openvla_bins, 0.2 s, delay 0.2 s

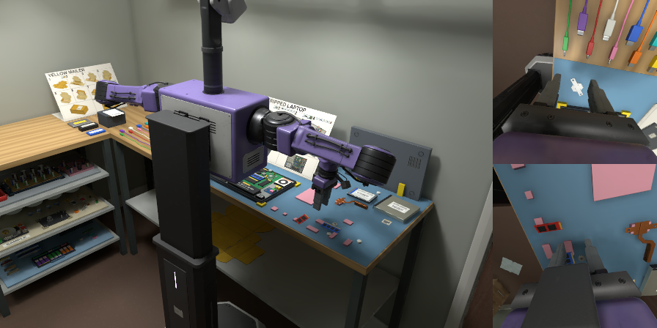R 272 146 1442, -8 87 49, 69 -31 66, 38. L -256 -63 1808, -2 89 45, 70 -31 65, 52. Base. Camera 840, 1 -89 -45

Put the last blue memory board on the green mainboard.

132 140 118 125 127 124 103 128 128 128 128 128 128 142 128 128 128
